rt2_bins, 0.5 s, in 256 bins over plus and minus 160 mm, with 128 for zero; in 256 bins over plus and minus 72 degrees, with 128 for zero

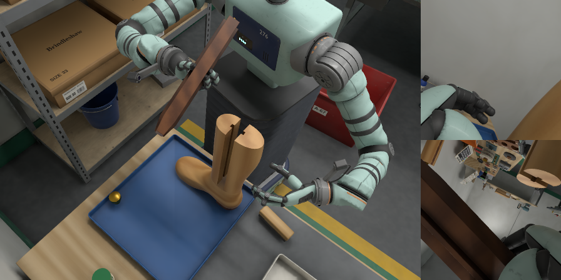R 453 154 502, 21 55 81, -39 81 -44, 17, tips 14 25 103, 17 55 104, 3 55 104. L 388 328 250, 19 -98 -7, -98 -19 4, 62, tips 13 -2 105, 18 -77 105, 3 -77 105. Camera 739 477 934, -39 -38 -84, -75 65 6

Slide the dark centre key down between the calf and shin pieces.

0 117 169 151 115 166 113 249 128 128 128 128 128 128 128 128 128 128 128 128 128 128 128 58 128 128 128 128 128 128 128 128 128
